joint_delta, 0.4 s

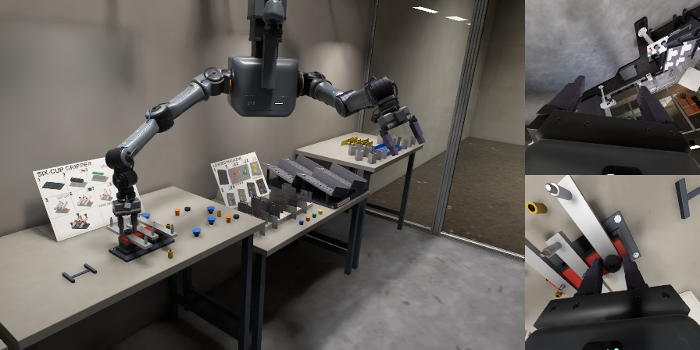R joints 50 49 -54 28 -69 -14 -140, 470 -615 945, 1 0 -100, 31 -95 0, 38. L joints 78 8 -22 37 -18 -87 20, 807 307 1357, 43 37 -83, -9 93 36, 94. Torso joints 630. Base. Camera 1965 -464 1658, -92 23 -31, 22 97 5

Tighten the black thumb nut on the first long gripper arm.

R510502465503505525385462 B500500500
